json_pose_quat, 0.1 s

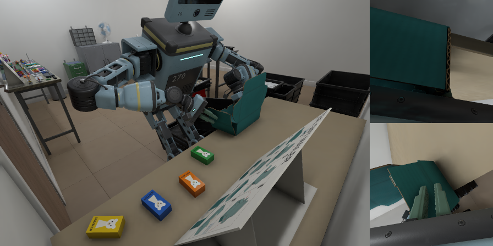R 442 -160 90, 52 63 -58, -34 -47 -81, 13. L 465 124 22, 58 0 -81, 0 100 0, 9. Base. Camera 869 -717 478, -64 58 -50, 69 72 -5
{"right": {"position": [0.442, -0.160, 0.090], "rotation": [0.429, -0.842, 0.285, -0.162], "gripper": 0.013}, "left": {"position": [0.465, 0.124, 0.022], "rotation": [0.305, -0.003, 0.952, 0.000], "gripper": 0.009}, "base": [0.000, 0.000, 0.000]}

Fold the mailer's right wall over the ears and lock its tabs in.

{"right": {"position": [0.457, -0.154, 0.088], "rotation": [0.424, -0.855, 0.182, -0.237], "gripper": 0.030}, "left": {"position": [0.464, 0.123, 0.020], "rotation": [0.307, 0.001, 0.952, -0.006], "gripper": 0.001}}
